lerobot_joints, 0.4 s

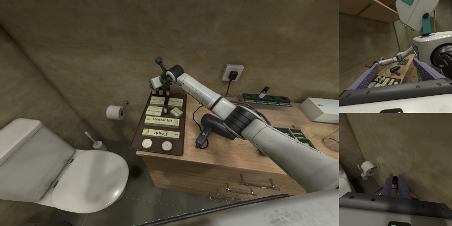R joints 61 8 -50 58 -142 48 10, 759 -18 83, 70 36 -62, 46 -89 0, 19. L joints 1 45 56 126 -35 92 -32, 249 255 383, 18 -98 -7, -98 -18 -9, 128. Torso joints 371. Base. Camera 148 -13 489, 66 -11 -74, -17 -99 0
{"right_j1.pos": 60.9, "right_j2.pos": 8.3, "right_j3.pos": -50.3, "right_j4.pos": 57.6, "right_j5.pos": -141.6, "right_j6.pos": 48.1, "right_j7.pos": 10.2, "right_grip.pos": 15, "left_j1.pos": 0.8, "left_j2.pos": 44.8, "left_j3.pos": 56.0, "left_j4.pos": 126.1, "left_j5.pos": -34.6, "left_j6.pos": 92.4, "left_j7.pos": -31.5, "left_grip.pos": 100, "t1.pos": 370.9, "forward.pos": 0.0, "left.pos": 0.0, "turn_left.pos": 0.0}

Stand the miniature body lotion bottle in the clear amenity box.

{"right_j1.pos": 63.9, "right_j2.pos": 11.0, "right_j3.pos": -47.7, "right_j4.pos": 65.1, "right_j5.pos": -140.3, "right_j6.pos": 56.8, "right_j7.pos": 11.5, "right_grip.pos": 12, "left_j1.pos": 0.7, "left_j2.pos": 44.7, "left_j3.pos": 56.1, "left_j4.pos": 126.1, "left_j5.pos": -34.6, "left_j6.pos": 92.5, "left_j7.pos": -31.6, "left_grip.pos": 100, "t1.pos": 371.7, "forward.pos": -0.1, "left.pos": 0.0, "turn_left.pos": 0.0}
